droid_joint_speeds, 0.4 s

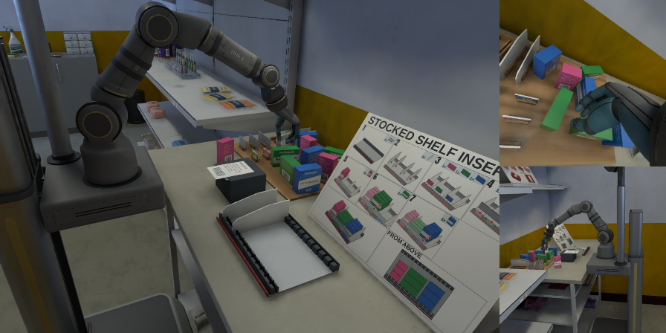R joints 17 28 14 94 -15 32 35, 571 -32 117, -10 23 -97, 88 -43 -19, 14, tips 12 26 105, 18 53 105, 3 52 105. Torso joints 531. Base. Camera 45 -867 495, 40 81 -44, 90 -43 3

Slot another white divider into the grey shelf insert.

[-1.05, 0.32, -0.76, -0.36, -0.45, 0.16, 1.94, 0.83, 0.000, 0.000, 0.000, 0.000, 0.000, 0.000, 0.000, 0.000, 0.000, 0.000, 0.000, 0.000, 0.000]
